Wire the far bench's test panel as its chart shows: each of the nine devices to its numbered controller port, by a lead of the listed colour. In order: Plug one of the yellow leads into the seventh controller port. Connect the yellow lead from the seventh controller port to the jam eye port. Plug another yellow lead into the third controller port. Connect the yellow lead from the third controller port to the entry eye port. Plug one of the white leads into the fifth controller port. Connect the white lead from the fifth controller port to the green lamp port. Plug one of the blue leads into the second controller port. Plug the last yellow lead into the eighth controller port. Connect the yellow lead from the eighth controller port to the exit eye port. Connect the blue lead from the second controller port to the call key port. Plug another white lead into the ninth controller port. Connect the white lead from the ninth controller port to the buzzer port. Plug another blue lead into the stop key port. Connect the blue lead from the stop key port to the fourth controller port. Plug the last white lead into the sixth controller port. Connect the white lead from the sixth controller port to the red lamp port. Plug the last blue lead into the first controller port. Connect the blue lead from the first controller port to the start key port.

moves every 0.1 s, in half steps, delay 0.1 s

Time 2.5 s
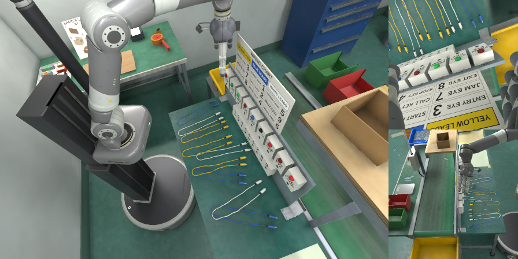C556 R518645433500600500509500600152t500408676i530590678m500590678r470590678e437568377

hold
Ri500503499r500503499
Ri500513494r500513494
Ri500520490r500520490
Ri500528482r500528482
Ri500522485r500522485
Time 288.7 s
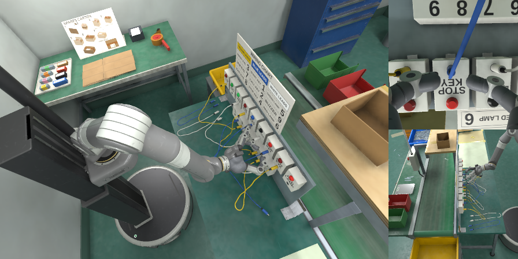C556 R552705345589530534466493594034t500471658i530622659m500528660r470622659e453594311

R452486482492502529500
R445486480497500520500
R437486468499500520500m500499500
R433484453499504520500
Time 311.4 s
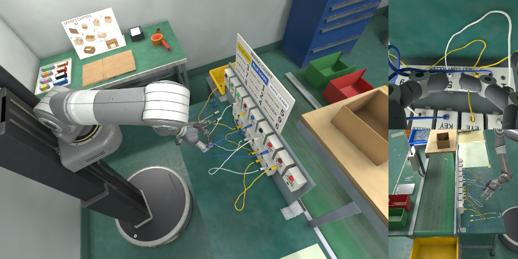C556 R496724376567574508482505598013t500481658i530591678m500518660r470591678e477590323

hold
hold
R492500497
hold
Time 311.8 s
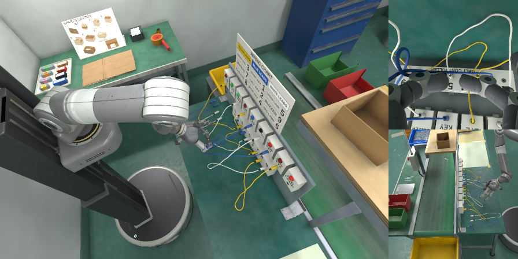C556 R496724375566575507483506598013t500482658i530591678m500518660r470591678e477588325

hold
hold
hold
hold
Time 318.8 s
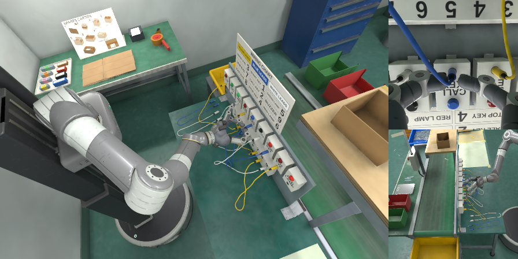C556 R540707380591520536465493593009t500482658i530625657m500515660r470625657e461625286

Rt500504500m500495500
hold
Rt500502498i500499501m500495497
Rt500503498i500497503m500494497r500497503
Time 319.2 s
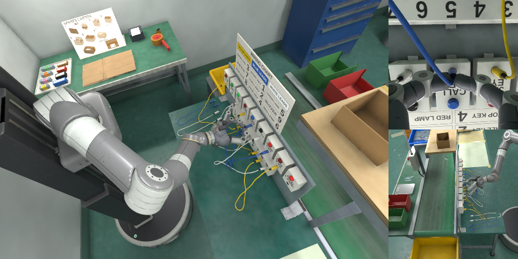C556 R540707380591520536465493593003t500486659i530625657m500512661r470625657e461625286

Ri500496504r500495504
Ri500497503r500495504
R503500501r500497502
R507500502r500498502
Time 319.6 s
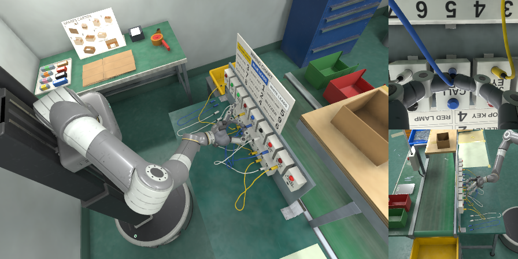C556 R540707380591520536465493593002t500486658i530621660m500511660r470620661e461625286

R510500505r500498502
R513500506
R515500507
R517498506
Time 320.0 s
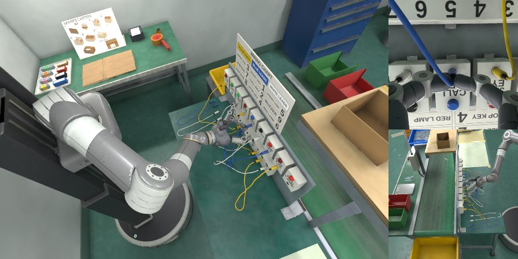C556 R541707381591520536465493593002t500486657i530620661m500511659r470618663e461625287

R520498507
R522500509
R523500510
hold
R518500508
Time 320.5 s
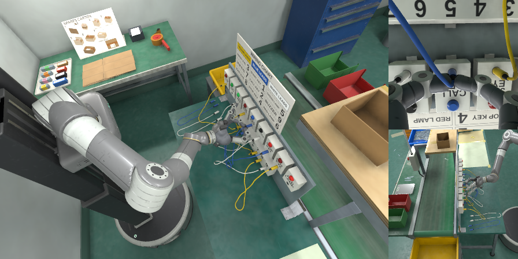C556 R541707381591521536465493593003t500485656i530620661m500511658r470618663e462625287

R513500506
R506500504
R503500503
R503500501
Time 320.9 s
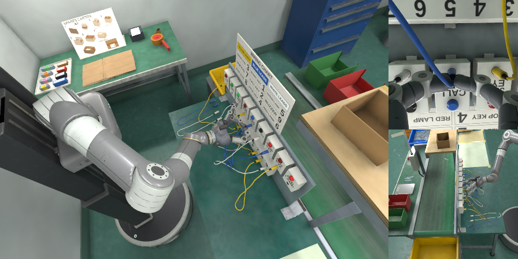C556 R541707381591520536465493593002t500485656i530620661m500511659r470618663e462625287

R503500503
R503500503
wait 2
R506500504t500502499m500497498r500501499
R508500505t500495501i500502498m500505500r500503497
Rt500488502i500504496m500514501r500506495
R505498502499500503500t500485501i500505496m500516501r500507494
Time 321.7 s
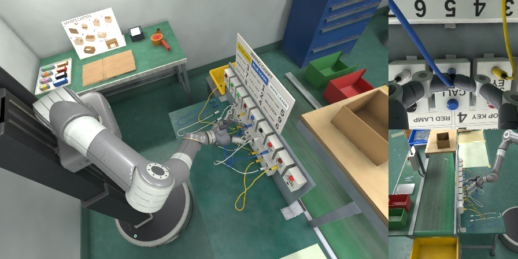C556 R541707381591520536465493593002t500485657i530620661m500511659r470618663e462624287

R496494500493500515500t500487501m500513501
R483490494489500528500t500493500r500502498
R470486490487500535500
R460484490487500535500e501396508
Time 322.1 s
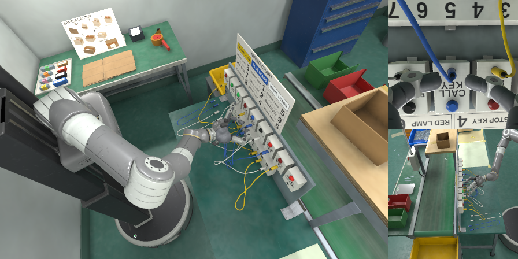C556 R540706381588532535465493594032t500471658i530624658m500527660r470625657e463615288

R452486486491500527500e491420499
R444488481496502519500e483446489
R430488484499500515500e479452484
R418488493500500517500e478458487
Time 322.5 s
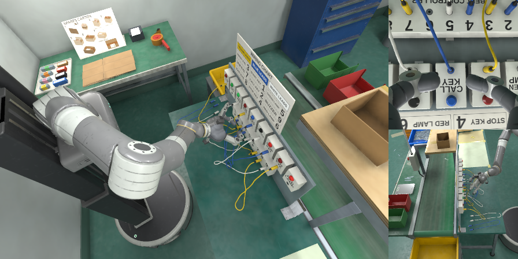C556 R529704377580551532467493594034t500470658i530625657m500528660r470625657e462597288

R414494515501498515500
R417502540500496511500
R426510558498496505500e530526527
R432516569497496503500e538548533
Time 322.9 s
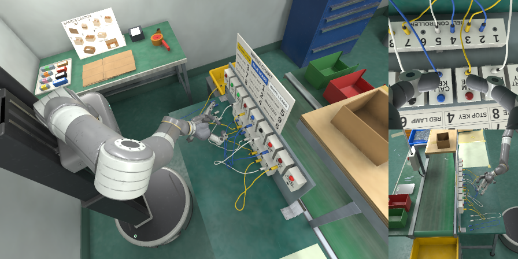C556 R510702380574559534466489594034t500470658i530625657m500528660r470625657e460592287

R438520573497496503500e542560542
R442528573498494505500e540564549
R449538575498492505500e539564553
R455546573498490505500e538566561
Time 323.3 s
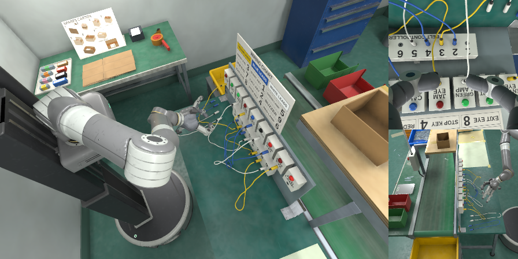C556 R496707396571562535463490592034t500470658i530625657m500528660r470625657e469604296

R460554571498490507500e530564563
R467556570498490507500e527556560
R471554564498490507500e521548562
R474550557498492507500e517540556
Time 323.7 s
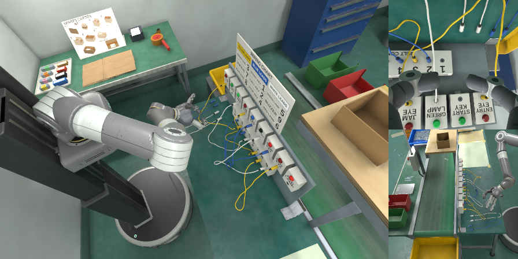C556 R487719412565565539457490590034t500470658i530625657m500528660r470625657e476619310

R480538544498494507500e511528541
R487526533498494505500e507518529
R492514518e505508518
hold
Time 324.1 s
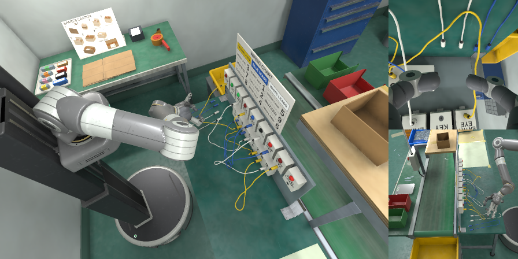C556 R483728423560569541453489587034t500470658i530625657m500528660r470625657e478626321

hold
hold
hold
R516512503502500499500
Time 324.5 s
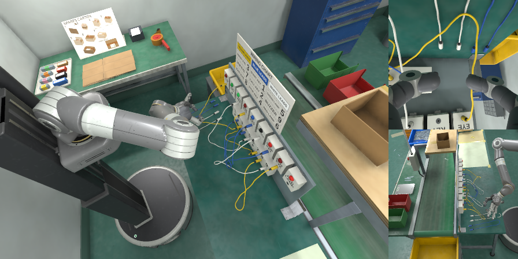C556 R482728423560569541452489587034t500470658i530625657m500528660r470625657e479626321

R536526504
R552538508501500497500e501512513
R564548512502500495500e500522517
R564556516e500526523
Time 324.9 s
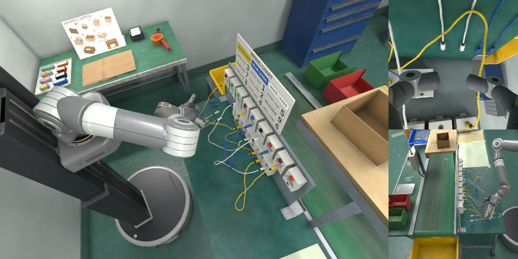C556 R488732424560568542452489587034t500470658i530625657m500528660r470625657e479628323

R558558519502500499500e501528530
R546550519e499528526
R532536516500500500500
R515518507
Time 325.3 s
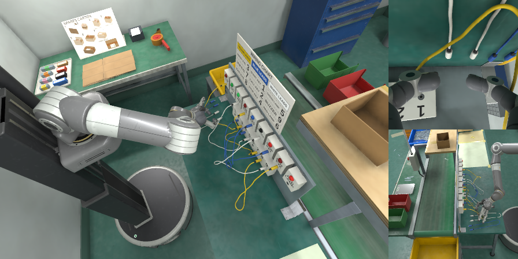C556 R502746429562566542453489587034t500470658i530625657m500528660r470625657e479634329

hold
R500500500
hold
R503504501t500506500m500495500
R510520505t500507500
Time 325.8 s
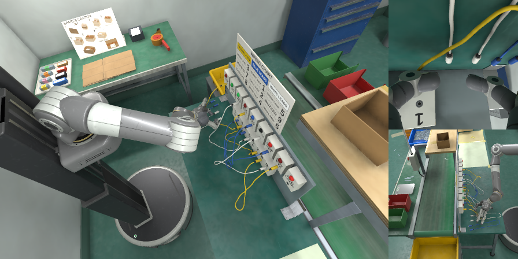C556 R504748430562566542453489587034t500470658i530625657m500528660r470625657e479635331

R519538510m500495500
R519542510m500495500e495528515
R514538508t500502500m500495500e493528511
R508524503t500502500m500495500
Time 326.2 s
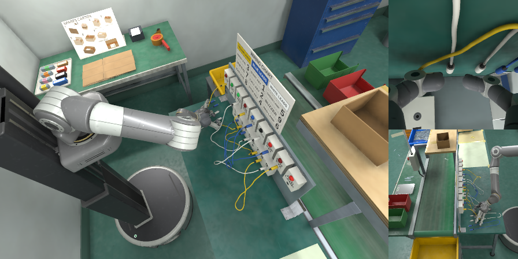C556 R507755431562566542453489587023t500476658i530625657m500522660r470625657e478639334

R503514501t500503500m500495500
Rt500504500m500495500
Rt500504500m500495500
Rt500505500m500495500
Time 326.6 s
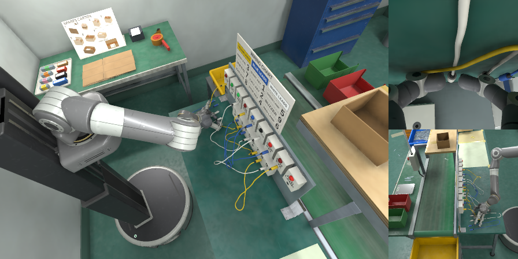C556 R509758432562566542453489587016t500478658i530626656m500517660r470625657e478641335

Rt500500499m500495500
Rm500495500
Rm500495499
R499506503t500499500m500494500
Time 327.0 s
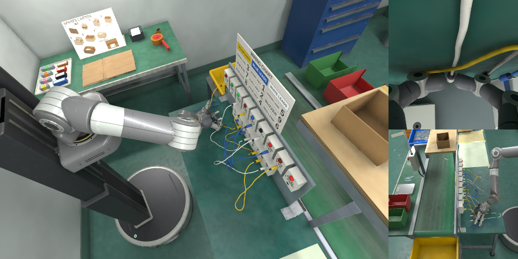C556 R509758432562566542453489587008t500479658i530626655m500511660r470625657e478641335

Rm500495500
R498498501m500498500
R496488500t500506499i500497503m500495497r500498502
R492476497t500507498i500496504m500495496r500495504
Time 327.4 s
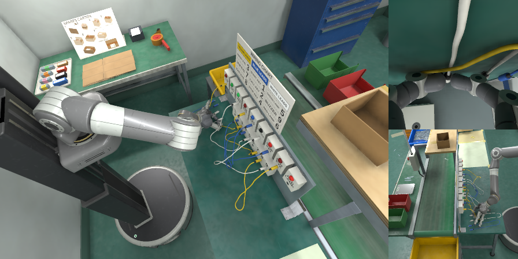C556 R509758432562567542452489587005t500477658i530626656m500506661r470625657e478641335

R486464492i500495504m500494496r500493506e503480480
R479458484t500507497i500495504m500492495r500492506e502476471
R475456479t500507497i500495504m500491495r500492506e501474470
R482472486t500508497i500492506m500490494r500492506
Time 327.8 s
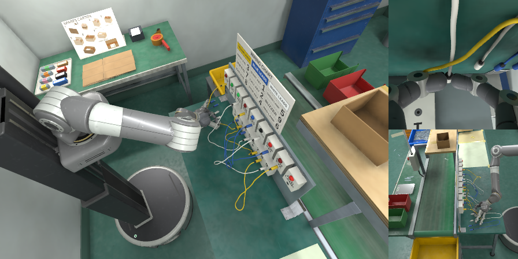C556 R505751430562567542453489587005t500479658i530620661m500507661r470619662e479636331

Rt500508496i500492506m500489493r500493505
Rt500509496i500493505m500488493r500493505
Ri500493504m500487492r500493504
Rt500510495i500493504m500486492r500493504
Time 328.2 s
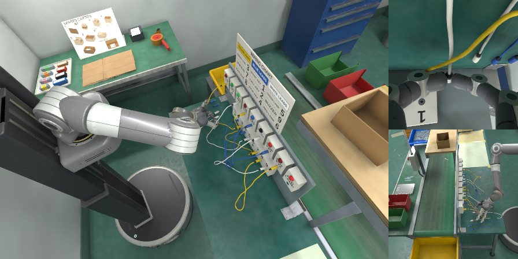C556 R503748428562566542453489587004t500480659i530612667m500507661r470610668e479634329

Ri500493504m500485491r500494504
Rt500511494i500492505r500493504
R498490505503498501500i500492505m500484490r500493503
R493470515505496502500i500493504r500496502
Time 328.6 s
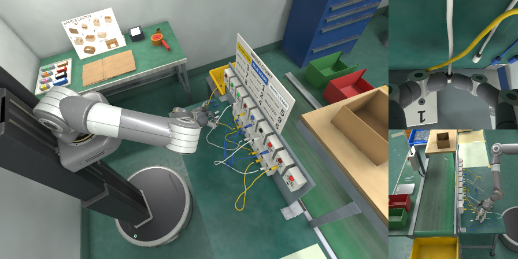C556 R503748428562566542453489587004t500480659i530604672m500508661r470603673e479634329

R488448519506498504500r500496502e505468492
R484434515508504505500e503468484
R484426502508510503500t500512493i500498501m500483489r500497501e500470477
R484424491505516502500r500498501e497478475
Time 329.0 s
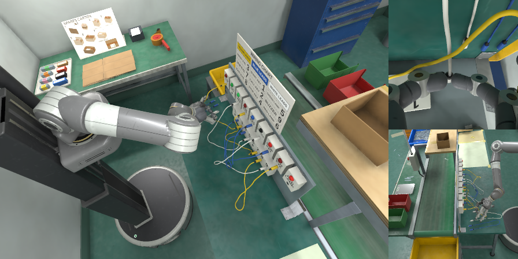C556 R501737431560566545453483587004t500480659i530598675m500508661r470597675e480628327

R484432476508524503500t500514492m500480487
R483442460510528503500t500515492m500479486
R483454444511528502500t500515491m500478485r500501499e479516439
R484468435516530503500t500516491i500501499m500477484r500502499e471530428
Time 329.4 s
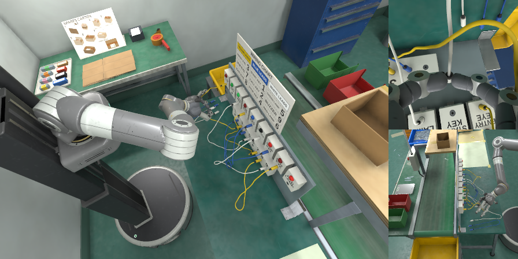C556 R497723427564565540466478591004t500480659i530597676m500508661r470595676e478625319

R486484428519528504500t500516490i500502498r500504498e463532424
R490494423518522502500t500517490i500504498m500476483r500504498e457522420
R494502421518518502500m500475482e453510415
R497510424520512503500t500518489e451496420
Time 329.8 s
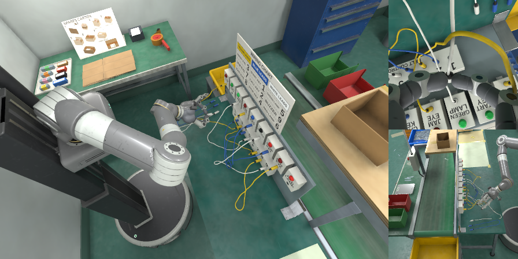C556 R494717410570562534487464592004t500480659i530598675m500508662r470598675e470630302

R500512432518508502500m500473481e454488430
R501512446513504501500e460490445
R501508463509502501500i500497501m500474481r500497501e471492464
Rt500514492i500495502m500479486r500493503e488496485
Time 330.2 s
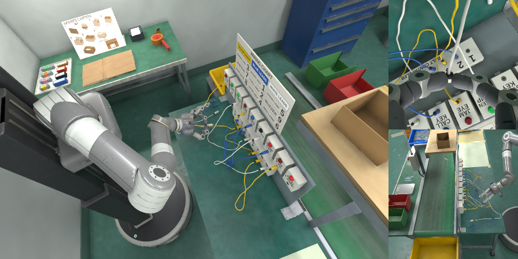C556 R494719397572559537494453588004t500480660i530601674m500508662r470600674e460628286

Rt500511493i500495502m500483489
R500500500500500500500i500495502r500496502
Ri500497501r500499501
hold
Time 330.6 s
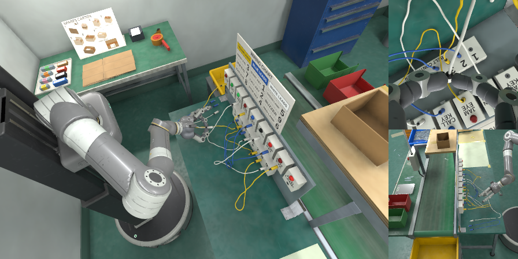C556 R494719393572558538494450587004t500480660i530595676m500508662r470594676e458627284

hold
R520512490513504499500
R542524480523506500500
R553528471530508499500t500513492i500501500m500480487r500501500
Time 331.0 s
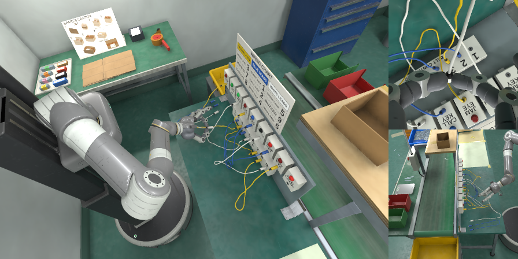C556 R494719393572557539495449586004t500480660i530593676m500508662r470594677e457628283

R558532467532508501500t500515491m500478485
R566536464530506501500t500517490m500475482
R575540461525504499500t500519488m500473479e464534479
R578542458517498500500t500520487m500471477e474526487
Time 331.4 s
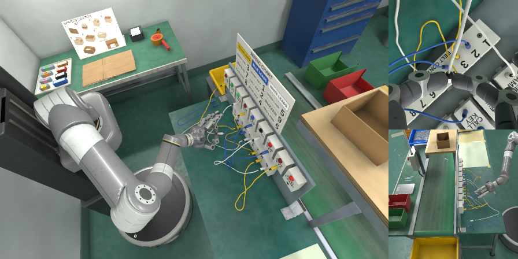C556 R509727386575547547501429571004t500480660i530595676m500508662r470595677e449634276

R576538458509490501500t500521486m500469476r500500499e486512492
R559528465504484500500e491502493
R542520469502480499500
R534516472500480500500e494500496
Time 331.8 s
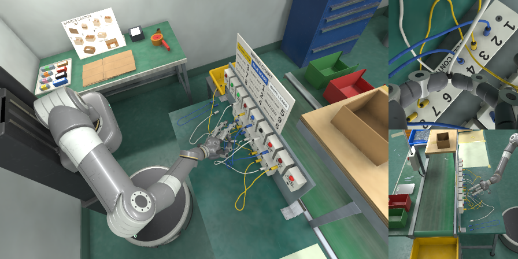C556 R524735378572543555497423564004t500480660i530595676m500507662r470594676e445638274

R531514475500480500500e503496501
R525512480499480498500t500520487i500499500m500471478r500499501e511494507
R523510481499480498500t500522486m500469476e522484513
R521510483499480498500t500520487m500471478e540472526
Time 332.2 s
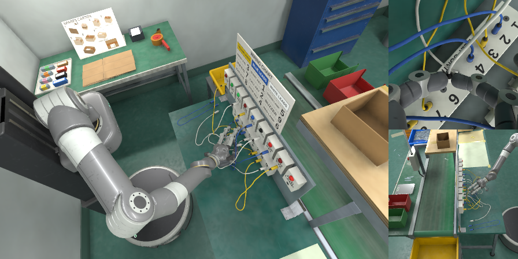C556 R531738373563542565486423563004t500480660i530594676m500507662r470595676e446638274

R524510484499476498500t500521486m500470477e562460545
R525510488500474500500t500518489i500497502m500474482r500496502e562464551
R515504494500484500500t500515491i500497501m500478485r500497501e536480533
Rt500513493i500498501m500482489e511494511
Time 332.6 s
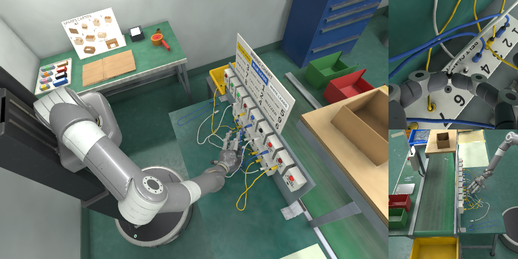C556 R536741370551541575474424559004t500481660i530593677m500507662r470594677e457631283

Ri500501500r500501499
Ri500503499
Rr500503499
hold
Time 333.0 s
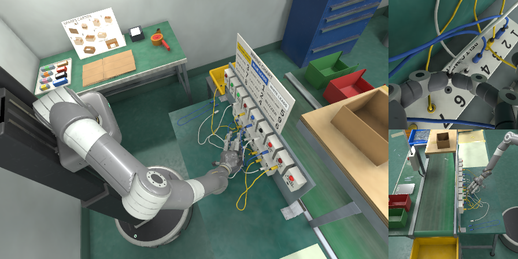C556 R536741370550541576473424559003t500481661i530593677m500508663r470592677e458630284

hold
hold
hold
hold
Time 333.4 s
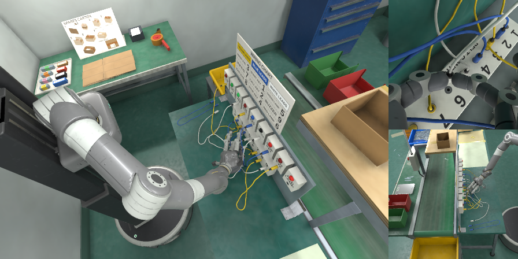C556 R536741370550541576473424559003t500481660i530594677m500508663r470594677e458630284

hold
hold
Re512492510
Re523482521
Re524476525
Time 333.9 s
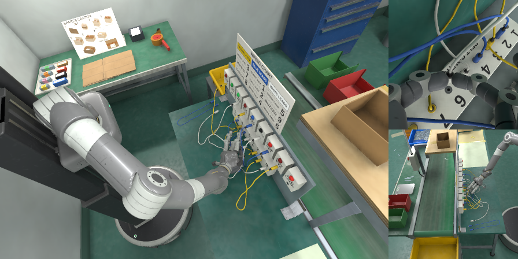C556 R536741370550541576473424559003t500481660i530594677m500508663r470594677e459629285

R500500500t500513492i500501499m500480487e526480529
Rm500481487e527480531
R512494498501498502500e528476534
R526482495499496503500e525470531
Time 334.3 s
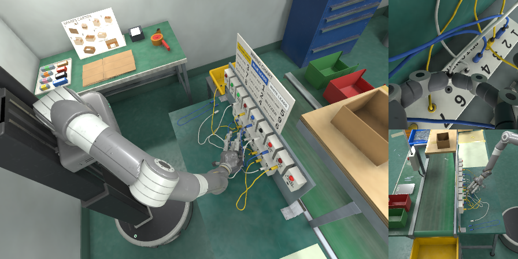C556 R536741370550541576473424559003t500481660i530594676m500508663r470594677e464624291

R531482497499496503500t500515491m500478485
R526490501t500517489m500475482
R519498504t500518488m500473479
R512498504t500520487m500470477
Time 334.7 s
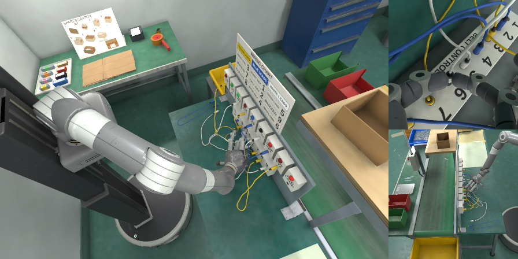C556 R541738369547542577473423558003t500481660i530594676m500508663r470594677e469621296

R510498503t500522485m500468474
R511498502
R510500503502508493500
R508500503504520483500
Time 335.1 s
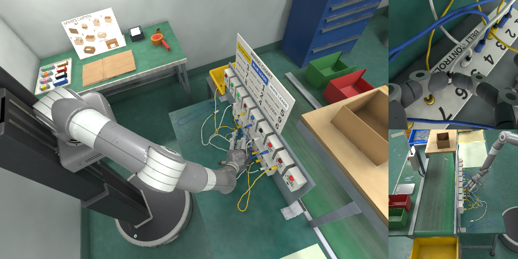C556 R543738370548542577474423558003t500481660i530594676m500508663r470594677e469621297

R507500502509528479500
R504498500509530479500
R504498500509530478500
R504500500509530478500
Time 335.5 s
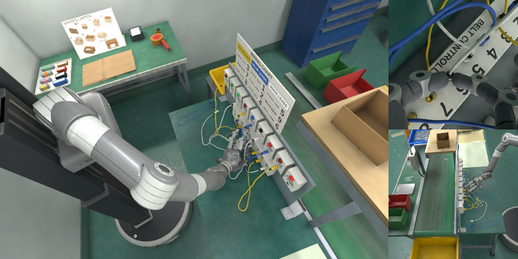C556 R543738370566531568475423559003t500481660i530595676m500508663r470594677e461631289

R504500500509530479500
R505500502507530480500
R508500503505522485500
R512500504503510492500
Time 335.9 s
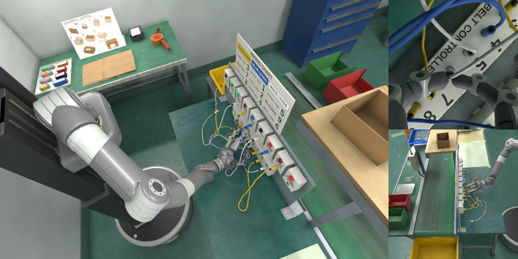C556 R543738370581518555476423560003t500481660i530595676m500508663r470594677e452648285

R518498502
R521498505
R522498507
R519498506
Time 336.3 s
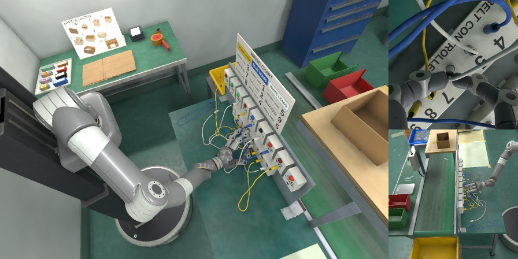C556 R545738370586513550477423560004t500481660i530595676m500508663r470594677e451651286

R521498505
hold
R517498504
R511498502
